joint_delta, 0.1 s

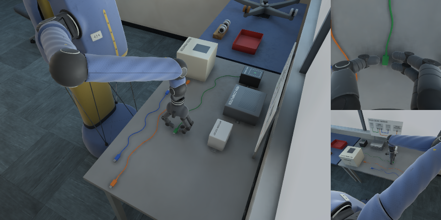R joints 109 30 -119 105 -70 8 154, 760 -157 16, 3 -5 -100, 99 15 3, 27, tips 0 -26 159, 15 24 160, -15 24 160. Torso joints 579. Base. Camera 1153 -809 976, -39 55 -73, 82 57 -1

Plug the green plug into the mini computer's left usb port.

R500498493500508498501501t500500500i500501500m500501500 B500500500
